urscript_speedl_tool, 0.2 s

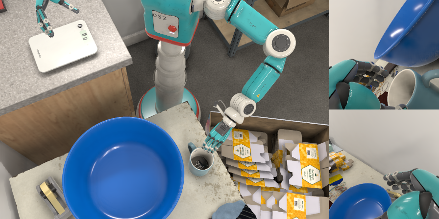R -224 533 462, 67 54 -52, -65 8 -76, 63, tips 10 -8 81, 14 69 82, 3 70 83, -8 70 80, -19 69 68. L 147 922 305, -28 91 -30, 61 42 67, 40, tips 10 -7 82, 14 -56 83, 3 -58 83, -8 -56 80, -18 -57 72. Camera 1796, 1 91 42, 100 -1 0

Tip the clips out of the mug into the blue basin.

speedl(in_tool([0.000, 0.002, 0.001, 0.00, 0.00, 0.00]), a=5) # right
rq_move(0) # right
set_thumb([0.000, 0.000, 0.000]) # right
set_index([0.000, 0.000, 0.000]) # right
set_middle([0.000, 0.000, 0.000]) # right
set_ring([0.000, 0.000, 0.000]) # right
set_little([0.000, 0.000, 0.000]) # right
speedl(in_tool([-0.031, -0.011, 0.103, -0.27, 0.00, 0.00]), a=5) # left
rq_move(154) # left
set_thumb([0.003, -0.028, -0.008]) # left
set_index([0.000, 0.020, -0.003]) # left
set_middle([0.000, 0.016, -0.003]) # left
set_ring([0.000, 0.000, 0.000]) # left
set_little([0.000, 0.000, 0.000]) # left
